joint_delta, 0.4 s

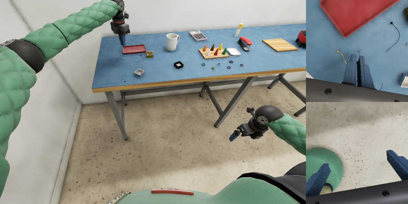R joints -45 57 24 134 56 -89 25, 369 -525 721, 0 0 -100, 0 -100 0, 110. L joints 83 18 -78 62 80 -95 -2, 992 56 961, 0 -1 -100, -71 -71 0, 4. Torso joints 638. Camera 136 -15 1392, 63 -9 -78, -14 -99 0

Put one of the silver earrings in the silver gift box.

L510501508508504484506496
